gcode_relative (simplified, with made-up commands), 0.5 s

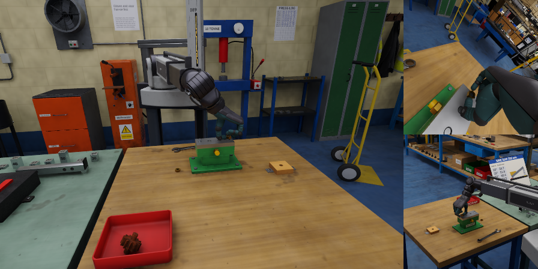R 565 396 95, 1 -1 -100, -45 89 -1, 6, tips 18 29 104, 18 65 105, 6 36 86, -8 31 79, -18 33 70. Base. Camera 1295 414 394, -92 -15 -36, -15 99 -2

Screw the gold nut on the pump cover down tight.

G91 G1 X-0.5 Y0.8 Z-0.1 A0.2 B0.2 C30.1 S5.9
